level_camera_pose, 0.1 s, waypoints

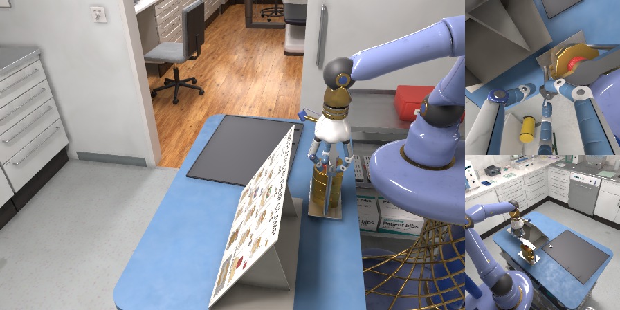R 229 582 777, 0 100 0, 96 0 29, 30, tips 0 -21 147, 20 1 145, -19 21 148. Base. Camera 779, -2 57 82, 100 4 0
R557646444500600500596500529030t500500500i500500500m500500500 B500500500

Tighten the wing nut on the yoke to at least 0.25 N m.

R558646444500600500597500526033i497535501m508470490
